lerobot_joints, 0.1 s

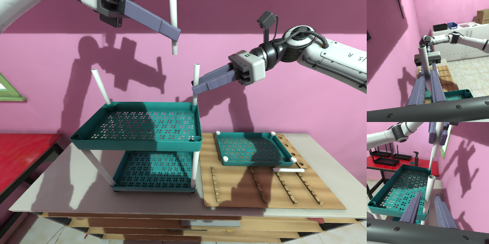R joints 99 46 -83 86 -34 61 -56, 515 -40 362, 1 90 -43, 100 -2 0, 36. L joints 108 34 -73 68 144 -75 135, 516 21 495, -1 -91 -42, -100 1 0, 13. Torso joints 299. Base. Head 0 40. Camera 155 0 518, 77 0 -64, 0 -100 0
{"right_j1.pos": 98.7, "right_j2.pos": 45.6, "right_j3.pos": -83.0, "right_j4.pos": 85.5, "right_j5.pos": -34.4, "right_j6.pos": 61.0, "right_j7.pos": -55.9, "right_grip.pos": 28, "left_j1.pos": 107.9, "left_j2.pos": 34.1, "left_j3.pos": -73.1, "left_j4.pos": 68.5, "left_j5.pos": 143.6, "left_j6.pos": -74.6, "left_j7.pos": 134.6, "left_grip.pos": 10, "t1.pos": 298.6, "forward.pos": 0.0, "left.pos": 0.0, "turn_left.pos": 0.0, "pan.pos": 0.1, "tilt.pos": 39.6}

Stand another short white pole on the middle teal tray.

{"right_j1.pos": 99.2, "right_j2.pos": 47.4, "right_j3.pos": -82.3, "right_j4.pos": 84.6, "right_j5.pos": -34.0, "right_j6.pos": 64.1, "right_j7.pos": -56.4, "right_grip.pos": 28, "left_j1.pos": 108.0, "left_j2.pos": 32.1, "left_j3.pos": -73.2, "left_j4.pos": 68.5, "left_j5.pos": 142.8, "left_j6.pos": -73.0, "left_j7.pos": 135.7, "left_grip.pos": 0, "t1.pos": 298.7, "forward.pos": 0.0, "left.pos": 0.0, "turn_left.pos": 0.0, "pan.pos": 0.1, "tilt.pos": 39.6}
